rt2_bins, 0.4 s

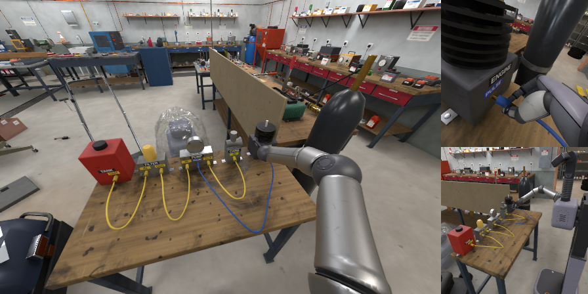R 658 -397 56, 55 5 -83, 9 -100 0, 4, tips 13 28 104, 13 50 105, 6 37 53, -8 35 47. Base. Camera 134 -21 614, 75 -17 -64, -22 -98 0

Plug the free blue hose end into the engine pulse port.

0 135 132 129 128 128 128 255 128 128 128 128 128 128 128 128 128 128 128 128 128 128 128
